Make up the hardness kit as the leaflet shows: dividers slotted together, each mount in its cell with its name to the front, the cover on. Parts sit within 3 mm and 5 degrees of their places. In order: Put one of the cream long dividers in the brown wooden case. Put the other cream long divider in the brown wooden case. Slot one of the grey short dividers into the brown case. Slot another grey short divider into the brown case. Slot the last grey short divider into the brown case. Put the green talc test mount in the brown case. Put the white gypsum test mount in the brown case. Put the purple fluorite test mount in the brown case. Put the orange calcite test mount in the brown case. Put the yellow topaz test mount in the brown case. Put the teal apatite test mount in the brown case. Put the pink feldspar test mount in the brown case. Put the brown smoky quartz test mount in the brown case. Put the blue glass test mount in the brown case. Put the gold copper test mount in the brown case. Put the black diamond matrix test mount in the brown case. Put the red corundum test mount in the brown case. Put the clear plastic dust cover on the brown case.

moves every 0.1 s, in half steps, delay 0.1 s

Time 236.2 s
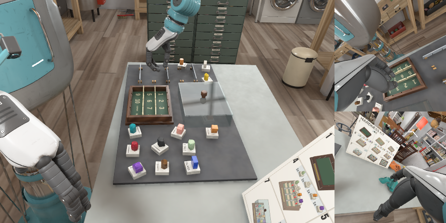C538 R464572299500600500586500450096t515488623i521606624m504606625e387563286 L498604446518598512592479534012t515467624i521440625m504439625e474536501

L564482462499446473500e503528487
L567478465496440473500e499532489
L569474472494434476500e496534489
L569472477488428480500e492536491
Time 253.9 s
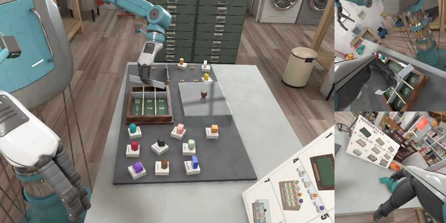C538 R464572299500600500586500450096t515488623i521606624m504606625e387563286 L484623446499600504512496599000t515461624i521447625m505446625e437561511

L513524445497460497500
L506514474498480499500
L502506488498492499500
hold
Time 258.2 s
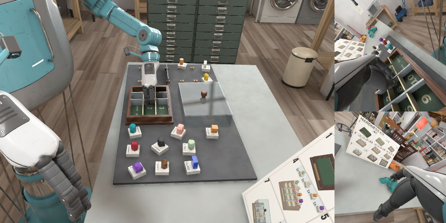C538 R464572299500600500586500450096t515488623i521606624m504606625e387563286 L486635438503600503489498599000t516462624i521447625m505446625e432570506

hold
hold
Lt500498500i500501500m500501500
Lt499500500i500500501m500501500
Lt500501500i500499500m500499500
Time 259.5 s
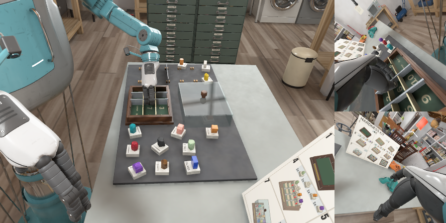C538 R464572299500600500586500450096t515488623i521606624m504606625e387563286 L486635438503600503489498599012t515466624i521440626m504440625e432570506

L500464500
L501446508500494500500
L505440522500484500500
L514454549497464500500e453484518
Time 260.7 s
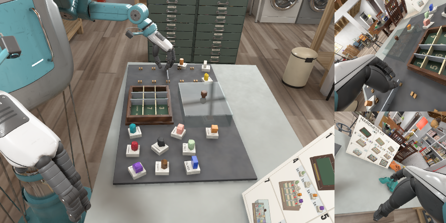C538 R464572299500600500586500450096t515488623i521606624m504606625e386562286 L499624488504600499402504518012t515466624i521440626m504440625e403574500

L518532565500450497500
L510522535501470498500
L504510514
hold
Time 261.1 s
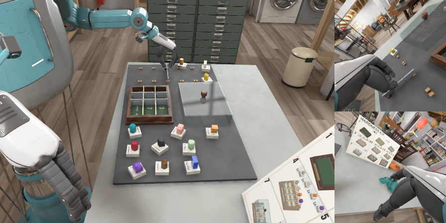C538 R464572299500600500586500450096t515488623i521606624m504606625e386562286 L502629497505600500400505493012t515466624i521440626m504440625e403580494

hold
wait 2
L500512500
L500522500
L500532500
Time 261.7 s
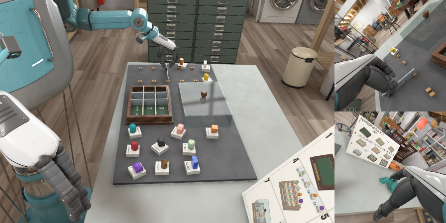C538 R464572299500600500586500450096t515488623i521606624m504606625e387562286 L502630497505600501400505493012t515466624i521440626m504440625e403580493

L501534498
L500528500
L500518500
hold
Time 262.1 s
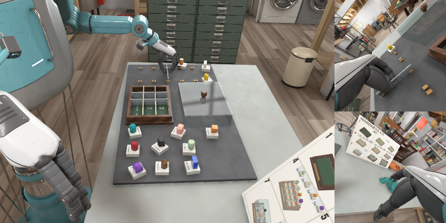C538 R464572299500600500586500450096t515488623i521606624m504606625e387562286 L502636497505600501400505493012t515466624i521440626m504440625e404582492

hold
hold
Lt500495500i500506500m500505500
hold
Li500506500m500505500
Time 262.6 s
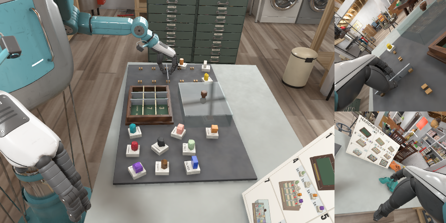C538 R464572299500600500586500450096t515488623i521606624m504606625e386562286 L502637497505600501400505493007t515465624i522442626m504442626e404582492

Lt500496500i500506499m500506499
Lt500496500
Lt500499499i499503499m500500499
Lt500496498m500500499
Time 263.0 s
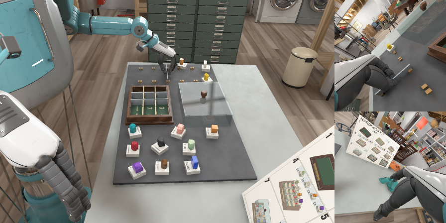C538 R464572299500600500586500450096t515488623i521606624m504606625e386562286 L502637497505600501400505493000t515462625i522447626m504447626e404582492

hold
Li500503499m500501500
Li500504499
hold
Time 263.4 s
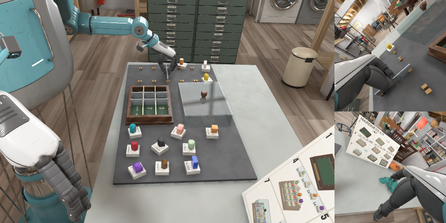C538 R464572299500600500586500450096t515488623i521606624m504606625e386562286 L502637497505600501400505493000t515462624i521447626m504446625e404582492

hold
L500474500
L498448499500502500500e492492509
L496430486500510500500
L492428467500522500500
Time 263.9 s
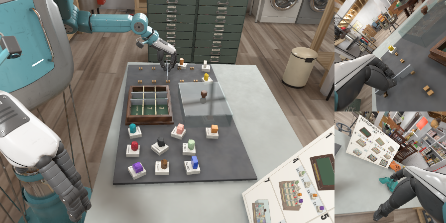C538 R464572299500600500586500450096t515488623i521606624m504606625e387562286 L502632497505600501400505493000t515462624i521447626m504446625e403581493

L486450433499542502500
L479480401500564503500
L474496376500580503500
L470500362500590503500
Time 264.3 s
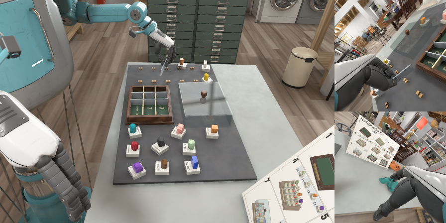C538 R464572299500600500586500450096t515488623i521606624m504606625e387562286 L498621481504600500404504529000t515462624i521448626m504446625e404573502

L468502355500594503500
L470502353500596503500e594482528
L470502353500594503500e613494512
L472504360500590503500e623500494
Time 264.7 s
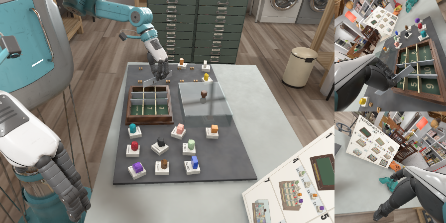C538 R464572299500600500586500450096t515488623i521606624m504606625e387562286 L492622454502600499437502578000t515462624i521448626m504446625e415569508

L475510387500574503500
L482516416502556501500
L489518451500534500500
L497516476500516500500
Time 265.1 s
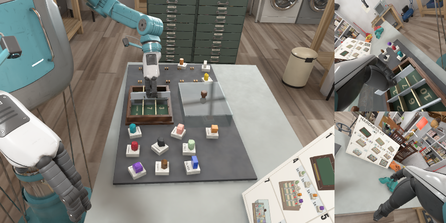C538 R464572299500600500586500450096t515488623i521606624m504606625e387562286 L487624429500600501489499599000t515462624i521448626m504446625e439570504

hold
hold
hold
hold
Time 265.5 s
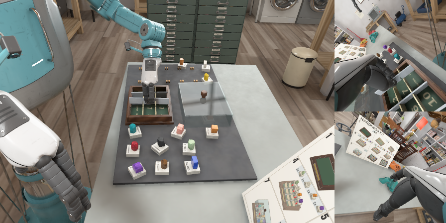C538 R464572299500600500586500450096t515488623i521606624m504606625e387562286 L487626427500600501493499600000t515462624i521448626m504446625e440571503

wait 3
L500502500494498498500
L499502502490496497500
L499502502485494495500
L500502503485492495500
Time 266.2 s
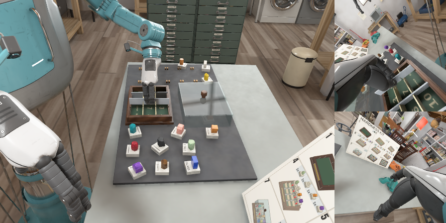C538 R464572299500600500586500450096t515488623i521606624m504606625e386562286 L487626427501600497491503600000t515462624i521448626m504446625e438571504

L500506503490494497500
hold
L500504500
hold
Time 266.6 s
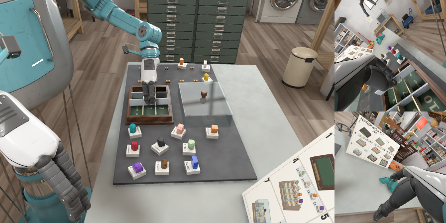C538 R464572299500600500586500450096t515488623i521606624m504606625e386562286 L487627427504599489488511599000t515462624i521448626m504446625e433572504

hold
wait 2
L500504500
L499508502
L499510502498500499500
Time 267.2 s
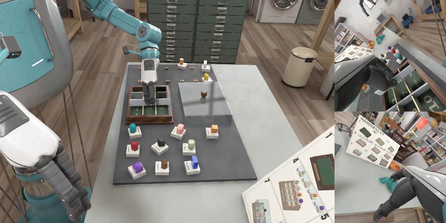C538 R464572299500600500586500450096t515488623i521606624m504606625e386562286 L487627427504599490488511599000t515462624i521448626m504446625e433572504

L499508502
L498506499
L498504496
L498504499
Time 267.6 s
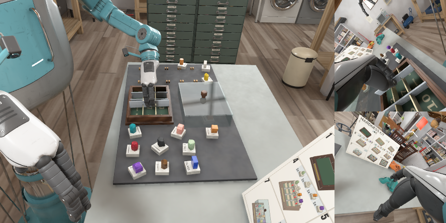C538 R464572299500600500586500450096t515488623i521606624m504606625e386562286 L486629427504599489488512599000t515462624i521448626m504446625e432572504

L500506503500500503500
L502506501
L501506498500500503500
L501504498500500503500
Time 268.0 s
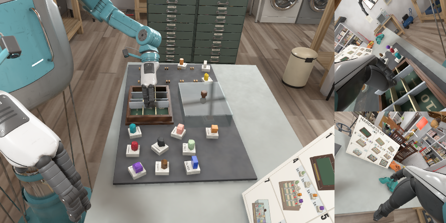C538 R464572299500600500586500450096t515488623i521606624m504606625e386562286 L486630427503599489488511599000t515462624i521448626m504446625e433573503

L503502500499500504500
hold
hold
hold
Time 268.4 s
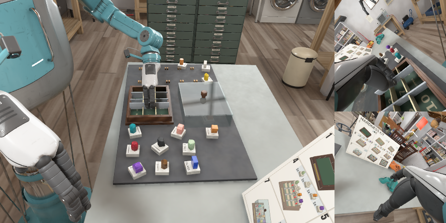C538 R464572299500600500586500450096t515488623i521606624m504606625e386562286 L487631427501599489487511599000t515462624i521448626m504446625e434573503

L500506500
L500512500
L501514498499500502500
L503512500t502496499m500502499
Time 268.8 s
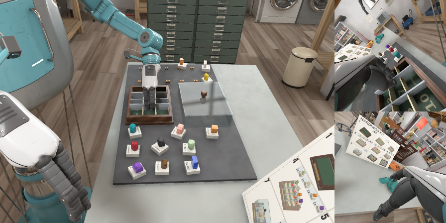C538 R464572299500600500586500450096t515488623i521606624m504606625e386562286 L487633427500599488487512599000t515462624i521448626m504446625e434574502

L502512501
L500510500
hold
L500502500
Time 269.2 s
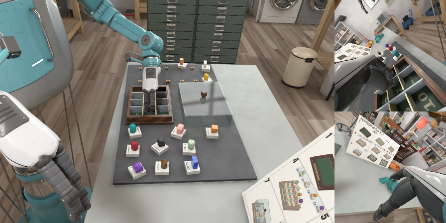C538 R464572299500600500586500450096t515488623i521606624m504606625e386562286 L487635427500599488487512599000t516462624i521448626m504446625e434574502

hold
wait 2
Lt500498500i500501500m500501500
Lt500501500i500501500m500501500
Li500499500m500499500
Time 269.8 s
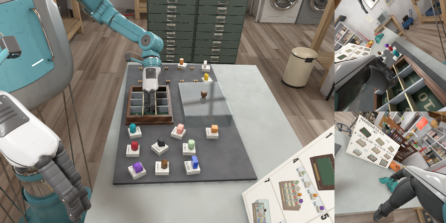C538 R464572299500600500586500450096t515488623i521606624m504606625e386562286 L487635427500599488487512598001t516462624i521447626m504446625e434574502

Lt500502500i500498500m500498500
Lt500502500i500497500m500497500
Lt500503500i500497500m500496500
Lt500503500i500493500m500495500
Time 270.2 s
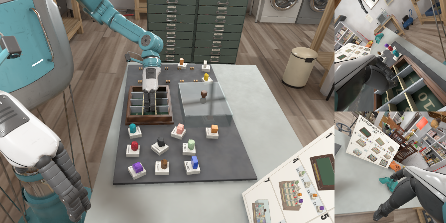C538 R464572299500600500586500450096t515488623i521606624m504606625e386562286 L487635427500599488487512599006t515465624i521445626m504443625e434574502

Lt500502500
hold
hold
L501490498t500504500i500496499m500495500
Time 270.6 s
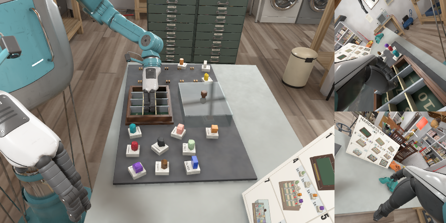C538 R464572299500600500586500450096t515488623i521606624m504606625e386562286 L487635427500599488487512598013t515467624i521439626m504440625e434574502

L500470500t500508500i500493499m500492500
L501454498500498500500
L504450495500494500500
L514462480502482501500
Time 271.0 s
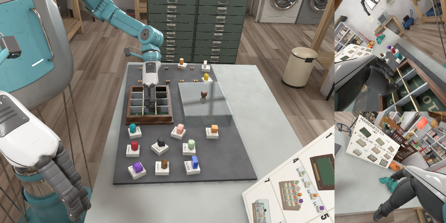C538 R464572299500600500586500450096t515488623i521606624m504606625e386562286 L487627427501599488486512598027t515474624i521432625m504432625e434572504

L533482458504460501500e501538464
L552496429506438502500e495574420
L572500406506416502500e494598369
L584500393506404502500e499600323
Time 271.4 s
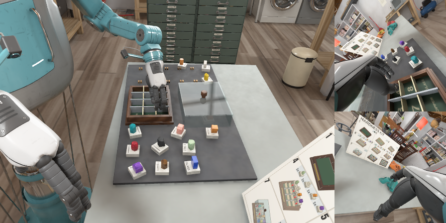C538 R464572299500600500586500450096t515488623i521606624m504606625e387562286 L498625414502600493447507584028t515475624i521432625m504432625e434585488

L587500388507398504500e509580295
L583502390506400505500e539540312
L578508393506406505500e567502347
L565510414506424502500e573480386
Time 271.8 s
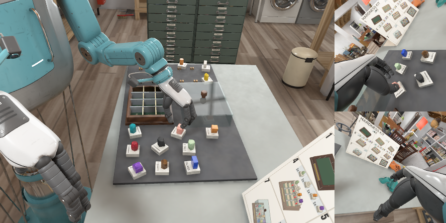C538 R464572299500600500586500450096t515488623i521606624m504606625e387562286 L513625394501600498407502537028t515475624i521432625m504432625e438595458

L545508441503448500500e556476425
L524508468500470500500e534484460
hold
hold
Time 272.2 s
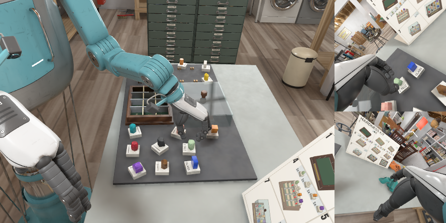C538 R464572299500600500586500450096t515488623i521606624m504606625e387563286 L522627383500600500400500503028t515475624i521432625m504432625e451591440

L500502500
hold
hold
hold
L500508500
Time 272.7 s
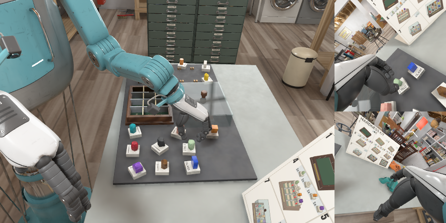C538 R464572299500600500586500450096t515488623i521606624m504606625e387562286 L522627383500600499400500504028t515475624i521432625m504432625e451591440

L500518500501498498500e508498506
L498524499e515494516
L500526500500500500500t500497500i500502500m500503500e519492518
L500522500t500498500i499500500m500501500e515494513
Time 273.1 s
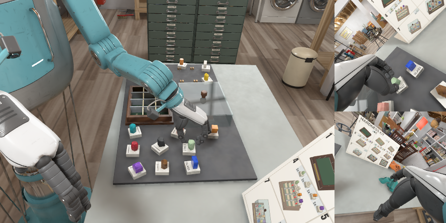C538 R464572299500600500586500450096t515488623i521606624m504606625e387562286 L522632383501600500400501503027t515474624i521432625m504432625e453590443

L500514500t500494499i500503500m500502499e511496509
L500506500t500501500i500500501m500501500e506498505
Lt500497500i500502500m500502500
Lt500501500
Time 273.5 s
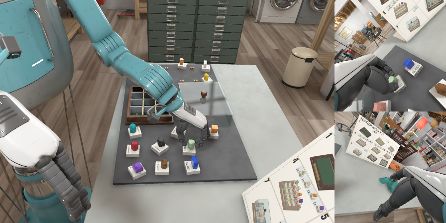C538 R464572299500600500586500450096t515488623i521606624m504606625e386562286 L522634383500600500400500503022t515471624i521434625m504435625e454590444

Lt500498500i500503500
Lt500499500m500502500
Lt500497500i500505500m500505500
Lt500497500i500506500
Lt500497500i500506500m500505500
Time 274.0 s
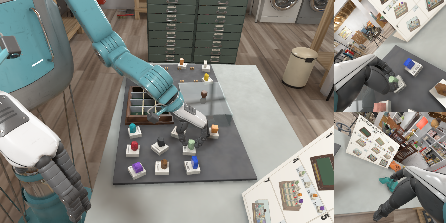C538 R464572299500600500586500450096t515488623i521606624m504606625e386562286 L522634383500600500400500503018t515470624i521437626m504437625e454590444

Lt500501500i500501500m500501500
Lt500496499i500503498m500501499
Lt501491498i500505498m500502499
Lt501489497i500506498m500502499
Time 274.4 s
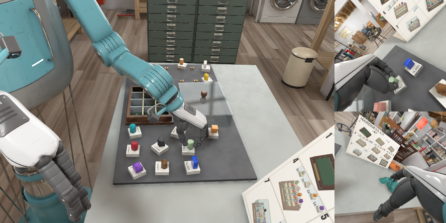C538 R464572299500600500586500450096t515488623i521606624m504606625e387562286 L522634383500600500400500503015t515469624i521440625m504440625e454590444

hold
Lt500490497i499507498m500504498
hold
hold
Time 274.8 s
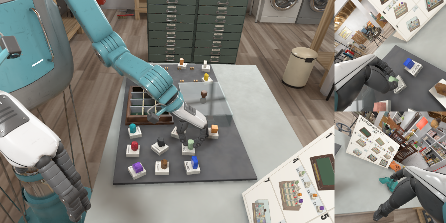C538 R464572299500600500586500450096t515488623i521606624m504606625e386562286 L522634383500600500400500503013t515468624i521440625m504440625e454590444

L500474500m500504499
L500448503
L497428513
L490426531500498500500
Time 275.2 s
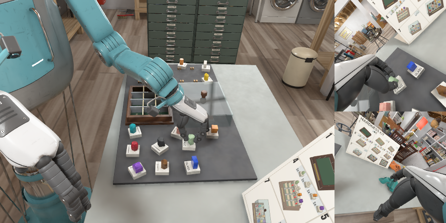C538 R464572299500600500586500450096t515488623i521606624m504606625e387562286 L521627383501600500400501504013t515468624i521440625m504440625e455589444

L481448560500496500500
L472478592500496503500
L464496619500496503500e465506606
L458500635500494500500e452498624
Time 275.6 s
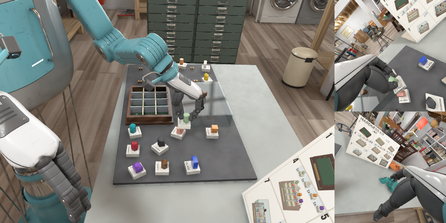C538 R464572299500600500586500450096t515488623i521606624m504606625e386562286 L516618402500600499400500501013t515468624i521440625m504440625e451590460

L456502641500494500500
L453502641499494502500
L455502643500492503500
L454502640502492501500
